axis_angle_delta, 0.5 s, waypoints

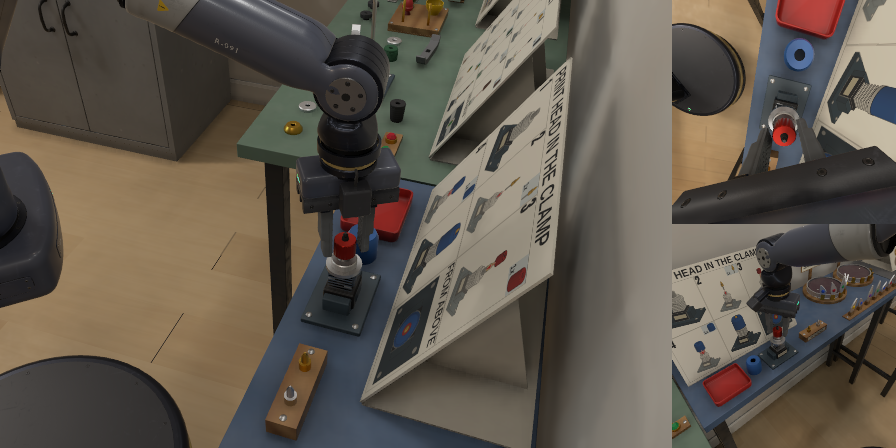R 502 -311 105, 1 0 -100, 98 -21 1, 35. Camera 231 -827 638, 34 68 -65, 91 -42 3

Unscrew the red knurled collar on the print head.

position: 0.1 0.0 -0.1; rotation: 0.00 0.00 -1.00 64.2
